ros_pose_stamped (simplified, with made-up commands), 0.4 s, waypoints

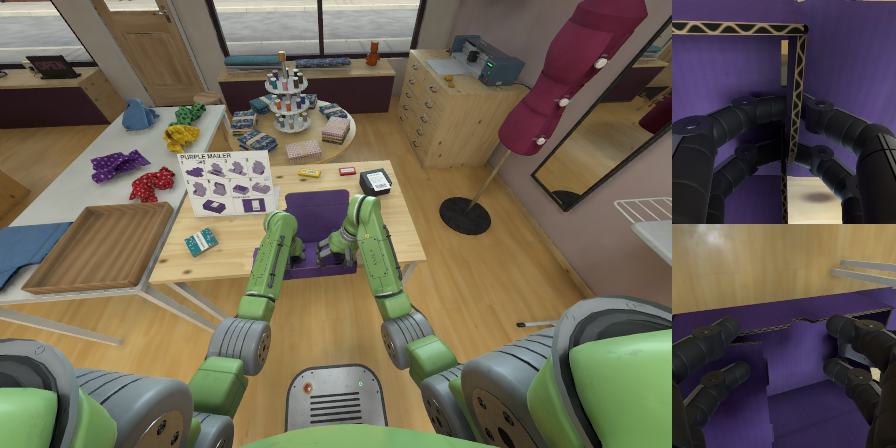R 466 -18 113, -1 34 -94, -2 94 34, 59, tips 18 -38 146, 18 37 146, -18 38 147, -18 -35 146. L 533 127 20, 13 1 -99, -2 100 1, 0, tips 19 10 147, 18 -4 139, -18 -6 140, -18 7 141. Base. Camera 104 -6 779, 61 -4 -79, -7 -100 0
right_pose: {position: {x: 0.4656, y: -0.0178, z: 0.1128}, orientation: {x: 0.013, y: -0.985, z: -0.174, w: 0.003}}
right_gripper: {position: 0.0594}
right_thumb: {thumb_x: 0.0185, thumb_y: -0.0379, thumb_z: 0.1465}
right_index: {index_x: 0.0184, index_y: 0.0375, index_z: 0.1464}
right_middle: {middle_x: -0.0184, middle_y: 0.0380, middle_z: 0.1465}
right_ring: {ring_x: -0.0184, ring_y: -0.0347, ring_z: 0.1457}
left_pose: {position: {x: 0.5331, y: 0.1274, z: 0.0203}, orientation: {x: -0.010, y: 0.998, z: 0.004, w: 0.065}}
left_gripper: {position: 0.0000}
left_thumb: {thumb_x: 0.0186, thumb_y: 0.0096, thumb_z: 0.1465}
left_index: {index_x: 0.0184, index_y: -0.0037, index_z: 0.1387}
left_middle: {middle_x: -0.0184, middle_y: -0.0061, middle_z: 0.1404}
left_ring: {ring_x: -0.0184, ring_y: 0.0071, ring_z: 0.1406}
base: {forward: 0.0000, left: 0.0000, turn_left: 0.000}

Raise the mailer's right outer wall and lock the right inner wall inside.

right_pose: {position: {x: 0.4670, y: -0.0160, z: 0.0936}, orientation: {x: 0.012, y: -0.985, z: -0.174, w: 0.003}}
right_gripper: {position: 0.0597}
right_thumb: {thumb_x: 0.0185, thumb_y: -0.0374, thumb_z: 0.1465}
right_index: {index_x: 0.0184, index_y: 0.0378, index_z: 0.1464}
right_middle: {middle_x: -0.0184, middle_y: 0.0383, middle_z: 0.1461}
right_ring: {ring_x: -0.0184, ring_y: -0.0327, ring_z: 0.1462}
left_pose: {position: {x: 0.5302, y: 0.1281, z: 0.0086}, orientation: {x: -0.010, y: 0.998, z: 0.002, w: 0.060}}
left_gripper: {position: 0.0002}
left_thumb: {thumb_x: 0.0187, thumb_y: -0.0008, thumb_z: 0.1425}
left_index: {index_x: 0.0184, index_y: 0.0088, index_z: 0.1324}
left_middle: {middle_x: -0.0184, middle_y: 0.0090, middle_z: 0.1330}
left_ring: {ring_x: -0.0184, ring_y: -0.0088, ring_z: 0.1330}
base: {forward: 0.0000, left: 0.0001, turn_left: 0.000}
